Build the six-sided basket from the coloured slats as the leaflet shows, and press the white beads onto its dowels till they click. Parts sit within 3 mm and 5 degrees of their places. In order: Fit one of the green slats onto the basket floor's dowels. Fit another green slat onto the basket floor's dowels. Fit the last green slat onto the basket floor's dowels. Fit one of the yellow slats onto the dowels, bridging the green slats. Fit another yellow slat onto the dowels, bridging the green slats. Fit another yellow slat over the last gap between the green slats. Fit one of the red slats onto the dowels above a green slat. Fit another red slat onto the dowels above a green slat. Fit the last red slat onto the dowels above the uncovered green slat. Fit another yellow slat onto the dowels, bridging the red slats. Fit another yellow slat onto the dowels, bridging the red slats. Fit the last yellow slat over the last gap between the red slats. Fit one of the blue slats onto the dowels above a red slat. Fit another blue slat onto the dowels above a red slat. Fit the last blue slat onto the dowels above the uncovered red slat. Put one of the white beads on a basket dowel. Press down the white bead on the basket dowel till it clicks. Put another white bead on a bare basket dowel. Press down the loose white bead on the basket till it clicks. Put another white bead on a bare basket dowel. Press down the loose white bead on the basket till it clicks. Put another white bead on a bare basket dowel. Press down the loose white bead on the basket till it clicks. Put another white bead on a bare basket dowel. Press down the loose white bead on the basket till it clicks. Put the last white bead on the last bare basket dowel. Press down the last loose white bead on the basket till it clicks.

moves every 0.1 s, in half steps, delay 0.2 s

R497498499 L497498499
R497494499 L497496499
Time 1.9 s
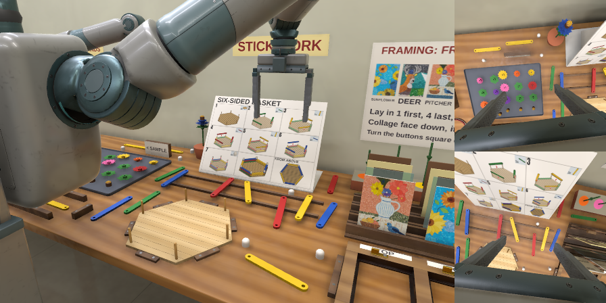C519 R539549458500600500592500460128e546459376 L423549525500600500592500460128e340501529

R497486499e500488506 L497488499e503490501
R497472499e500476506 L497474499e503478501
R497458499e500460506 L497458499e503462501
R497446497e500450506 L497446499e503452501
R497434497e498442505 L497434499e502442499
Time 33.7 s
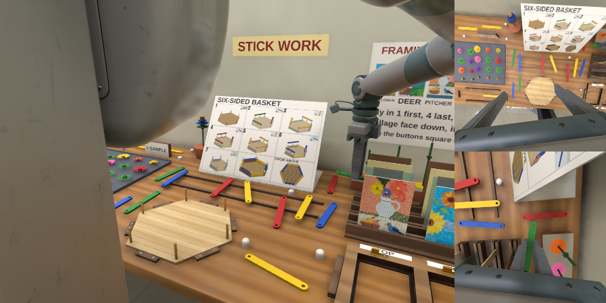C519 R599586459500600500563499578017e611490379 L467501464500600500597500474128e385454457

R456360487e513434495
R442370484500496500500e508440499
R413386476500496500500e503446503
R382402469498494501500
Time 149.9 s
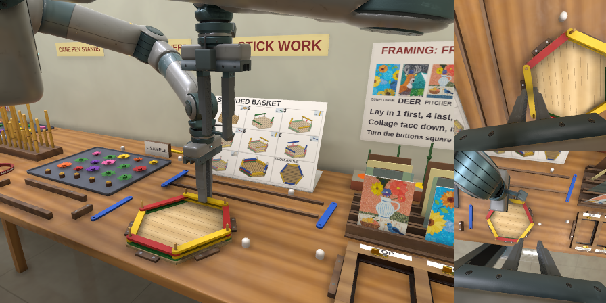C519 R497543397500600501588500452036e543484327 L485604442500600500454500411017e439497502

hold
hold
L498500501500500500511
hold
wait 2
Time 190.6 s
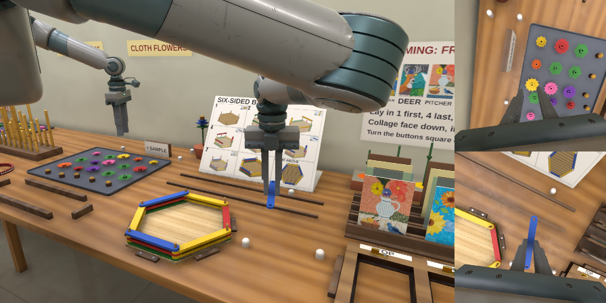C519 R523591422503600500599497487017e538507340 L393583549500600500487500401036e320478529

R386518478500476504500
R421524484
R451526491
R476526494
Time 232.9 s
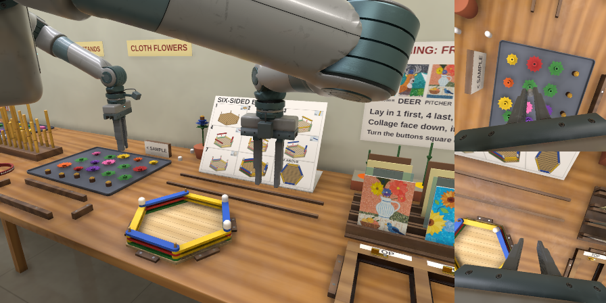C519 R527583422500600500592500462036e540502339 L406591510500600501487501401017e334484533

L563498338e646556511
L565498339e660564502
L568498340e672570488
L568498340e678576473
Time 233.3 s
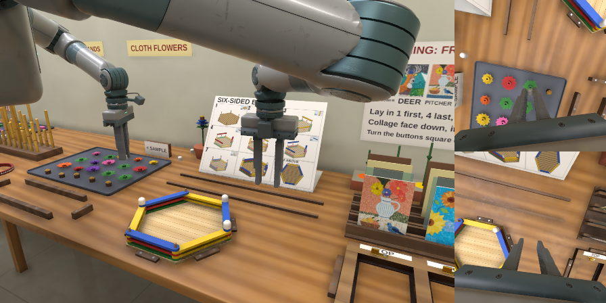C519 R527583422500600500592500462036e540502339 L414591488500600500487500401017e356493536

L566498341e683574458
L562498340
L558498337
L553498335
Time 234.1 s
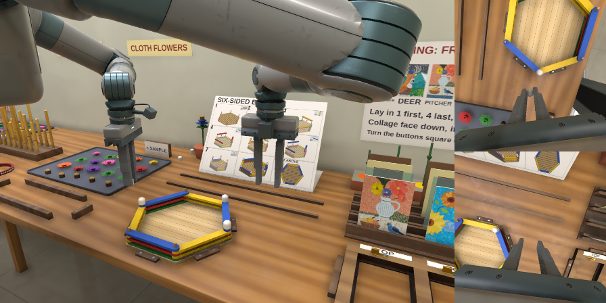C519 R527583422500600500592500462036e540502339 L435591436499600500487500401017e413519513

L542504356e603544374
L537508380
L531510404
L520512432
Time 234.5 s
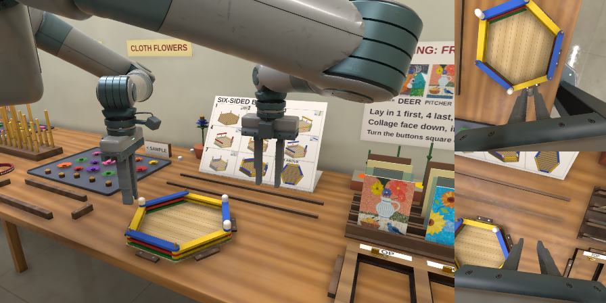C519 R527583421500600500592500462036e540502338 L443591409499600501487501401017e431527492

L515514456
L506516476
L502514488
hold
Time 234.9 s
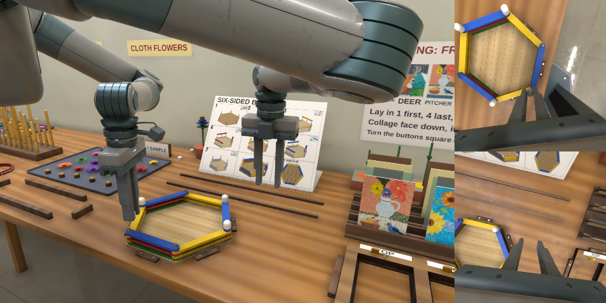C519 R527583421500600500592500462036e540502339 L446593400500600500487500401017e436530483

hold
hold
hold
hold
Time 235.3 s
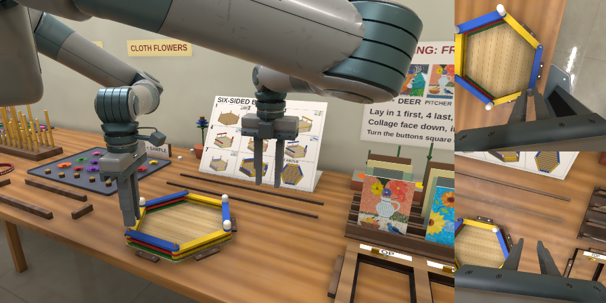C519 R527583421500600500592500462036e540502339 L447595399500600500487500401017e436531482

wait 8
L496500501
hold
hold
L494502502
L490504502
L488506503
L486506501
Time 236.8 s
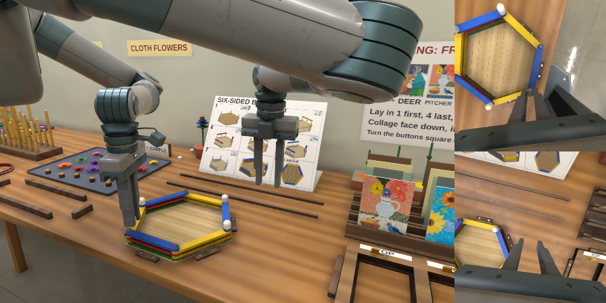C519 R527583421500600500592500462036e540502338 L446596399500600500487500401017e435531483

L486506501
L488506503
L490508502
L494510502
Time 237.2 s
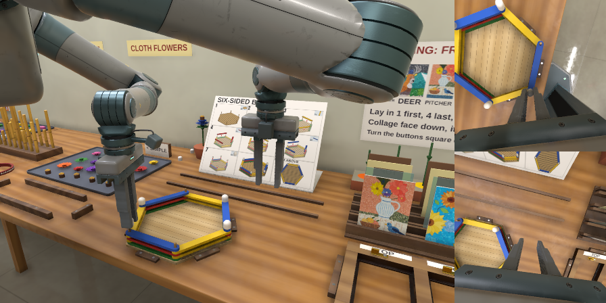C519 R527583421500600500592500462036e540502338 L444597399500600500487500401017e434532483

L496514501
L496514501
L496514501
L496514501
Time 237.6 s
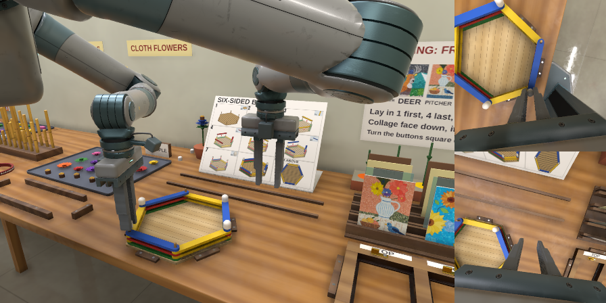C519 R527583421500600500592500462036e540502338 L444599399500600500487500401017e433533483

L496512501
hold
hold
L498498501
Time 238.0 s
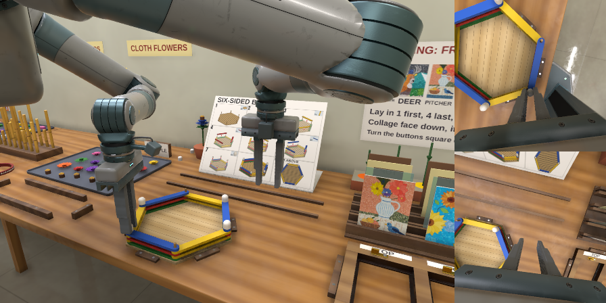C519 R527583421500600500592500462036e540502338 L444600400500600500487500401017e432534483

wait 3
L498498501500500500510
L498498501500500500509
hold
hold
L497498499
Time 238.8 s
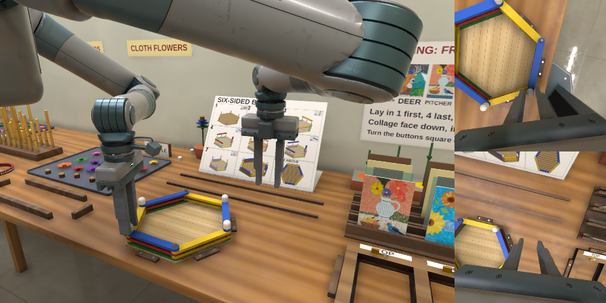C519 R527583421500600500592500462036e540502339 L444600400500600500487500401026e432534483

L497486499
L496470500
L496466501
L496472501
hold
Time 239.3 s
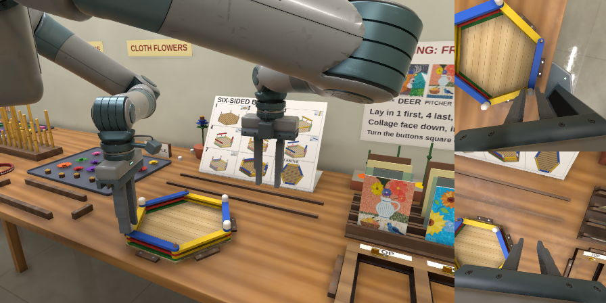C519 R527583421500600500592500462036e540502338 L444597400500600500487500401026e433532483

hold
hold
L497498499500500500482
hold
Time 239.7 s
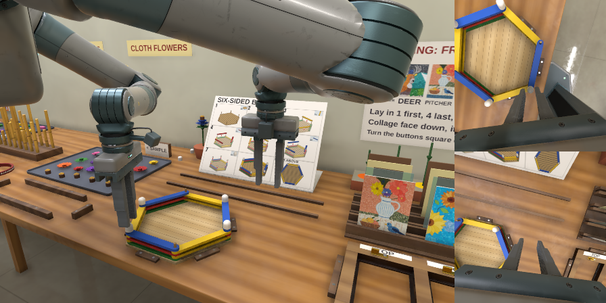C519 R527583421500600500592500462036e540502338 L443595400500600500487500401026e434532483

hold
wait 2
L498506501
L498514501
L498524501
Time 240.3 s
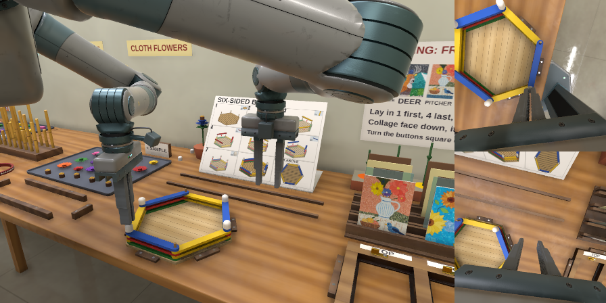C519 R527583421500600500592500462036e540502338 L443595400499600500487500401006e434532483

L498530501
L498530501
hold
L496528501
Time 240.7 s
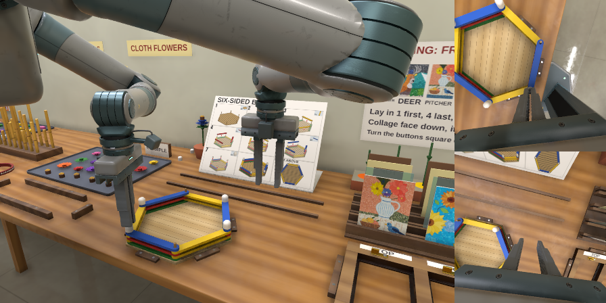C519 R527583421500600500592500462036e540502339 L444597399500600500487500401006e433532483

L496528501500500500500
hold
hold
L496504501
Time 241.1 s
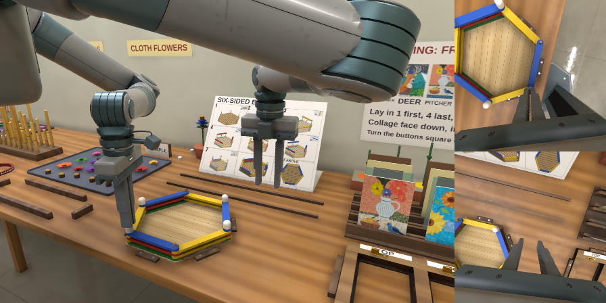C519 R527583421500600500592500462036e540503339 L444597399500600500487500401006e433533483

L496482506502500499530
L498460529
L504436559
L509426600499498496500e472426599
L513428632498496494500
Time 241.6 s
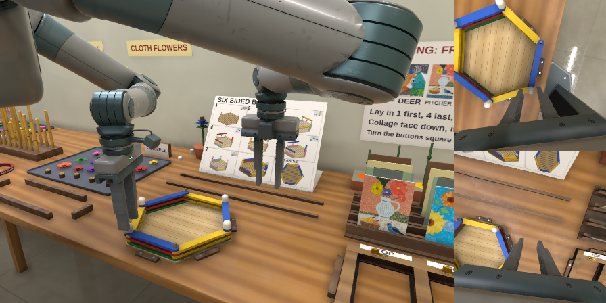C519 R527583421500600500592500462036e540503338 L444593403500600500487500401036e433530486

L518432654499494492500
L520436664499492492500
L520438666500492489500
L520440666500490489500
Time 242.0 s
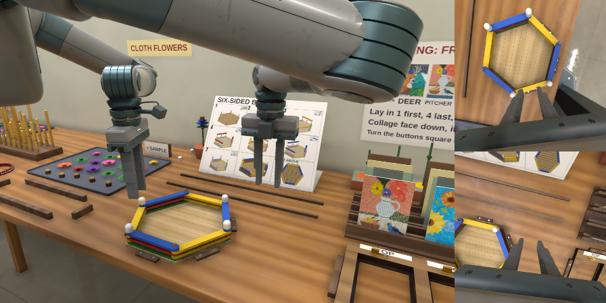C519 R527583422500600500592500462036e540502338 L447581426504600499489500401036e423516508

L518438665499492487500
L514438666500490489500e357408595
L512438667502492488500e355410581
L513438669501490487500e353414564
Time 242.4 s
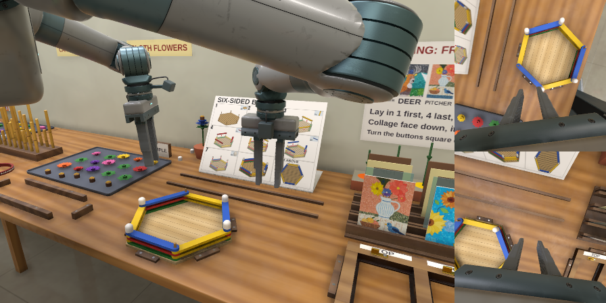C519 R527583421500600500592500462036e540502338 L450573449509600499494499400036e401501526

L512438667501490487500
L512438667501490487500
L512438667502492488500
L515436668502492488500
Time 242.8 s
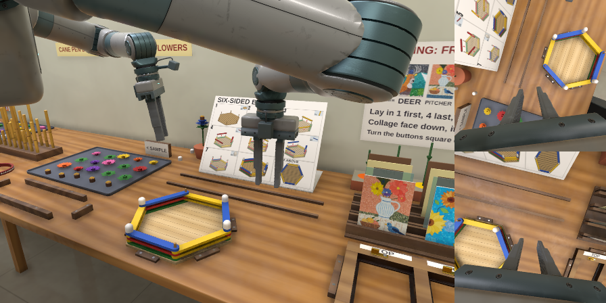C519 R527583422500600500592500462036e540502338 L453562480517599499500499400036e377488536

L515436668502490488500
L517436668501490487500
L516438666501490487500
L516436666501490487500
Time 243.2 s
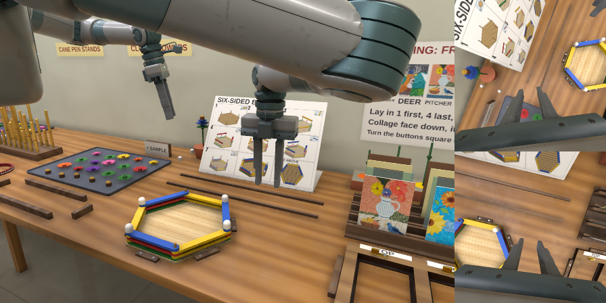C519 R527583422500600500592500462036e540502338 L455553504522597500504500400036e360481538

L516438666504490488500e468470500
L516436666504492488500
L516438661505492490500
L514442651503494490500
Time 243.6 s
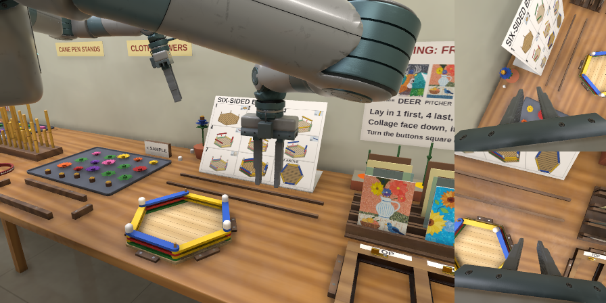C519 R527583422500600500592500462036e540503338 L458543531529596502509499400036e353476538

L512450629
L509458606502496495500
L507468579
L505476556
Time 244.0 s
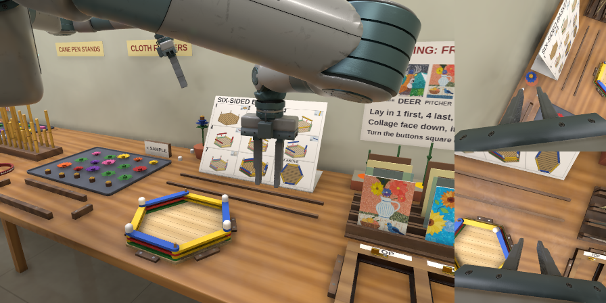C519 R527583422500600500592500462036e540503338 L460535556534594503512499401036e354474538

L503484535
L502490521
hold
L501496502
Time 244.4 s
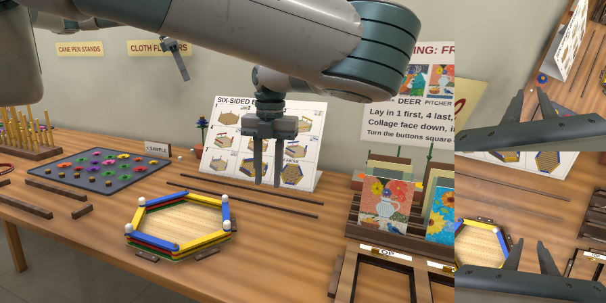C519 R527583422500600500592500462036e540503338 L461531566534594504513500401036e356473538

hold
hold
hold
hold
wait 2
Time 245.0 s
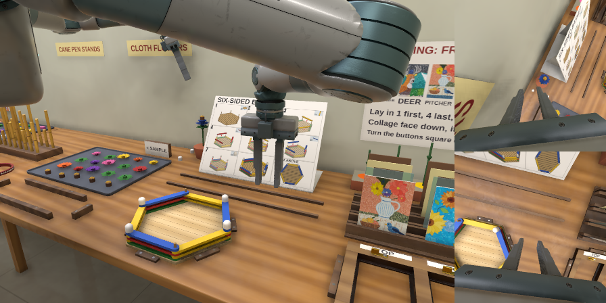C519 R527583422500600500592500462036e540503338 L462531566534594504513500401036e357473538

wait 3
L500496496
hold
hold
L500518496
L500544496
L499580496
L499604496e508536499
L499620496
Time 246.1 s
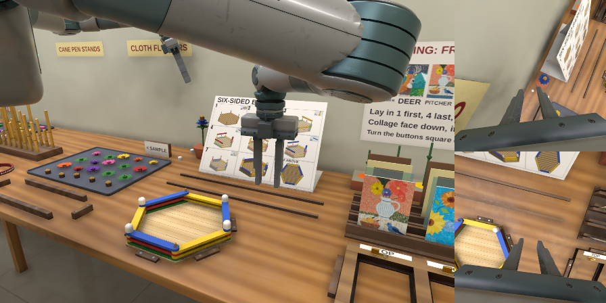C519 R527583422500600500592500462036e540503338 L462539566534594504513500401036e357476538

L499626496
L499628496
L499630496
L500630496
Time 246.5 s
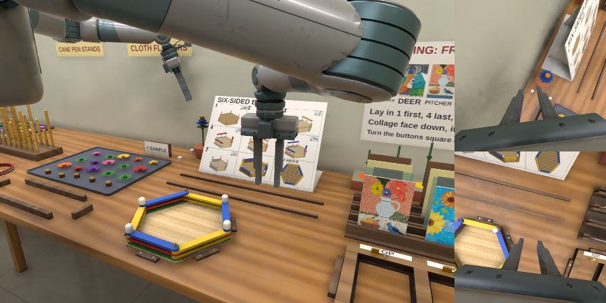C519 R527583422500600500592500462036e540503338 L462557566534594504513500401036e357483537

L501630497e529556491
L499628498e532558489
L499626498e534556489
L499614496
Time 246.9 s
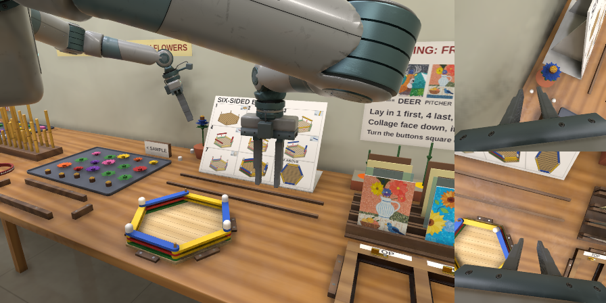C519 R527583422500600500592500462036e540502338 L462578566534594504513500401036e361492536

L499596496
L499572496
L499552498
L499532498
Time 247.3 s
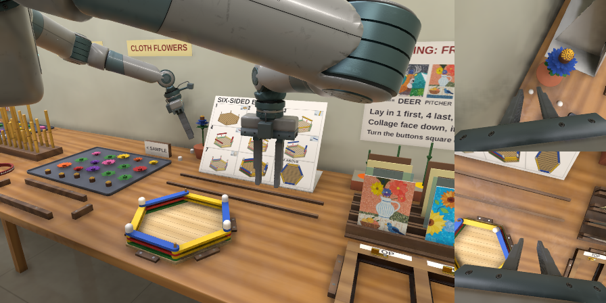C519 R527583422500600500592500462036e540503338 L462597566534594504513500401036e364500534

L499520498
hold
L499502498
hold
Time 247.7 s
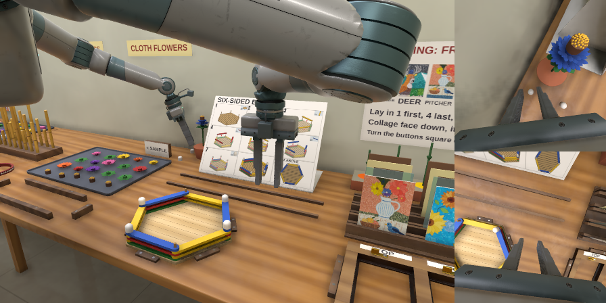C519 R527583422500600500592500462036e540503338 L462601566534594504513500401036e366503533

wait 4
L499514496501500502491
L499530496
L499544496
L499546496500500500500
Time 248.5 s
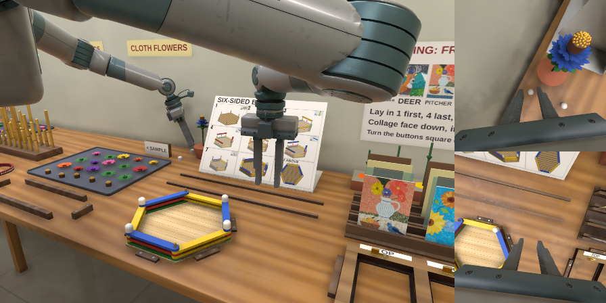C519 R527583422500600500592500462036e540503338 L462603566534594505513500401027e367504533

L499534496
hold
hold
hold
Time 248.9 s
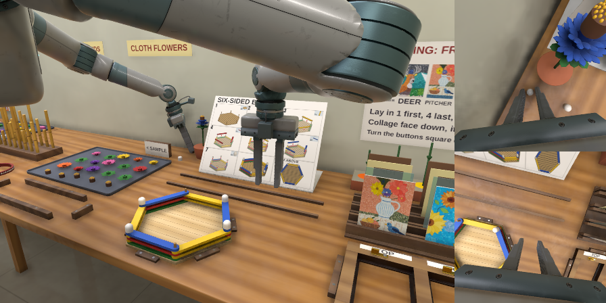C519 R527583422500600500592500462036e540503338 L462609565534594504513500401027e368508532

L501498497500500500473
hold
hold
L499498498
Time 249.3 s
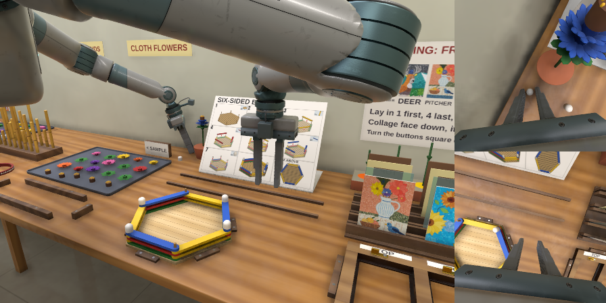C519 R527583422500600500592500462036e540503338 L462609565534594504513500401017e369508532

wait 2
L499476498
L499450498
L499418498e484456515
L498400494e479446517
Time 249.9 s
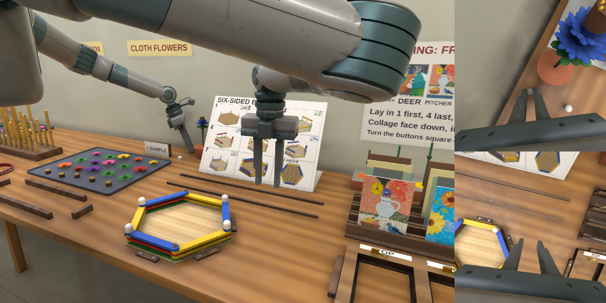C519 R527583422500600500592500462036e540503338 L462605565534594504513500401017e368507532

L497406486
L494428468
L489456433
L481478398
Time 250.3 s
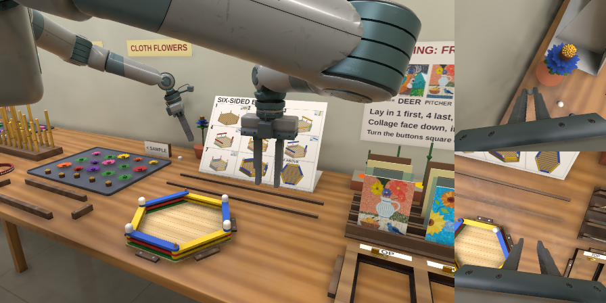C519 R527583422500600500592500462036e540503338 L462592563534594505513500401017e363498535

L477492361
L476496340
L479498328
L482498324e494514496
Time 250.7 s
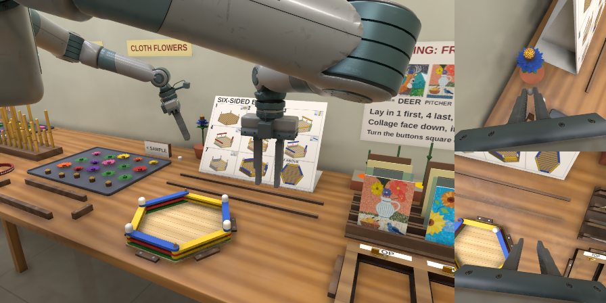C519 R527583422500600500592500462036e540503338 L459590545534594505513501401017e356497535

L491498323e510524494
L497500323e529530493
L508498323e549542489
L515498324e568550486
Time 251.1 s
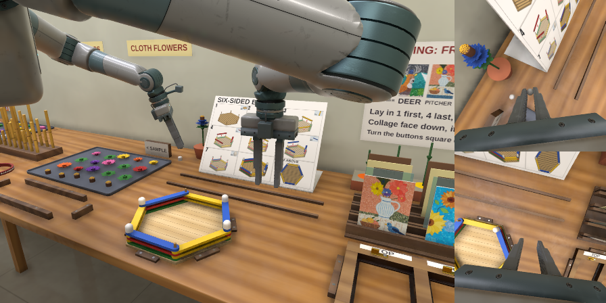C519 R527583422500600500592500462036e540502338 L457590517534594505513501401017e355500534

L524498325e587558481
L531498327e606562473
L538498328
L544498332
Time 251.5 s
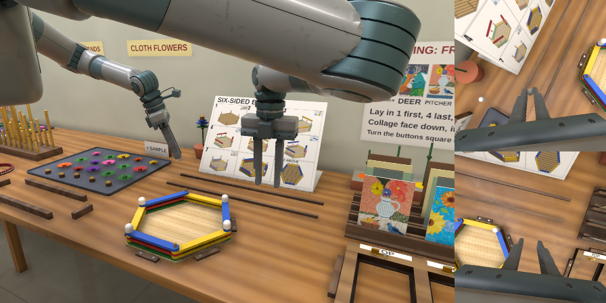C519 R527583422500600500592500462036e540502338 L461590485534594505513500401017e368509531

L547498340
L546498355e626560438
L540498377e610546442
L532500401
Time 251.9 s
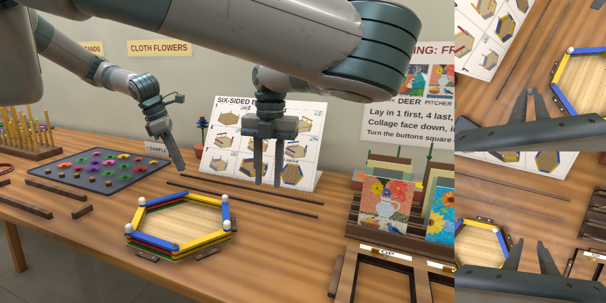C519 R527583422500600500592500462036e540502338 L468590460533594504513500401017e388520523

L520510436
L509520468
L502524488
L497520499
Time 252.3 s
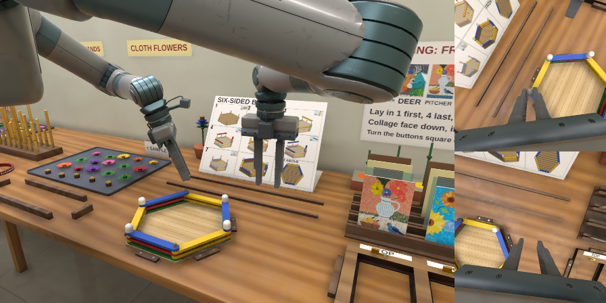C519 R527583421500600500592500462036e540502338 L472592450533594505513500401017e399526516

L497512499
hold
hold
hold
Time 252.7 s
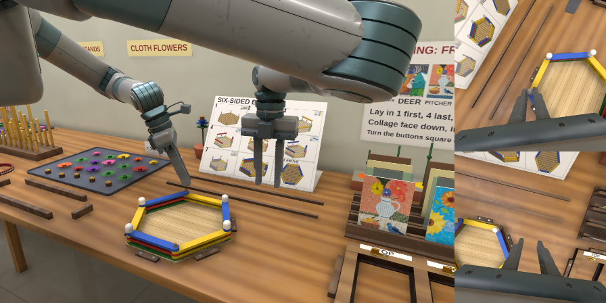C519 R527583422500600500592500462036e540502338 L472594450534594504513500401017e399527515

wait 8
L498498501
L497500503
hold
hold
hold
hold
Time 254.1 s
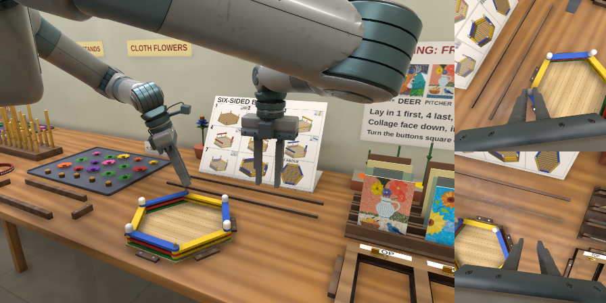C519 R527583422500600500592500462036e540502338 L472595450534594504513500401017e398527515

L496500500
L493504498
L489506500
L489508500
L490508502
L494510500
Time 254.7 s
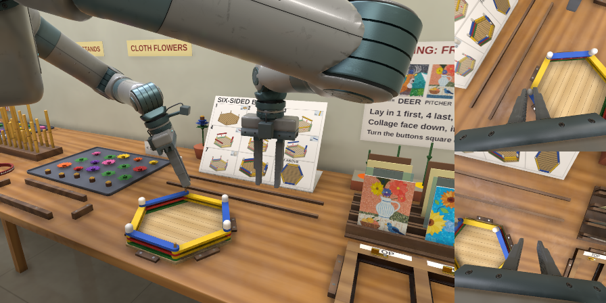C519 R527583421500600500592500462036e540502338 L471595450534594504513500401017e397528515

L496512500
L497512499
L497512499
L497514499
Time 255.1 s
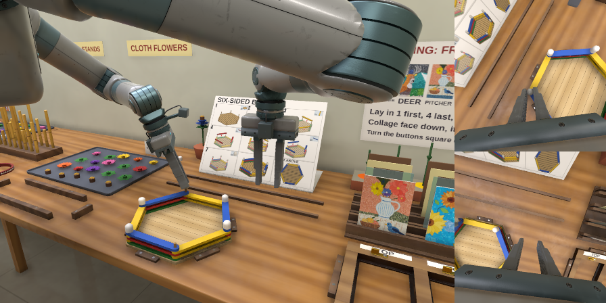C519 R527583422500600500592500462036e540502338 L470598450534594504513500401017e396529515

L498514501
L498508501
hold
hold
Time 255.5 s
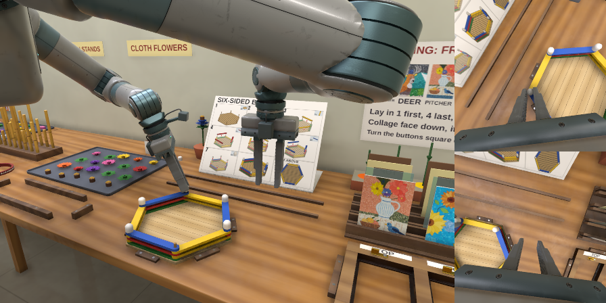C519 R527583421500600500592500462036e540502338 L470600450534594504513500401017e396530514

L498502501500500500510
hold
hold
hold
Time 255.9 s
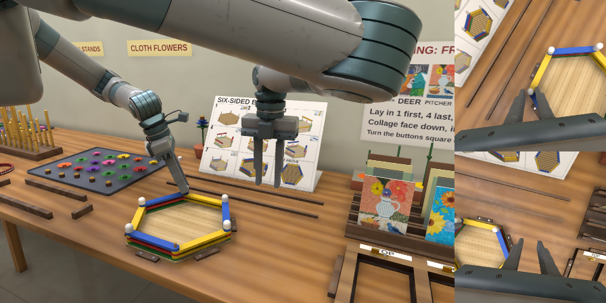C519 R527583422500600500592500462036e540502338 L470600451534594504513500401027e396530514

L497494499500500506500
L497488499497500525500
L500480500495500543500
L500474500493500554500
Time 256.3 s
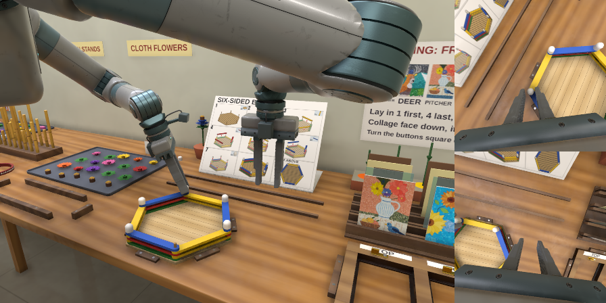C519 R527583422500600500592500462036e540502338 L470600450530595504513500401027e397529514

L499472498493500552500e590452484
L499476496495500536500
L497482497497500520481
hold
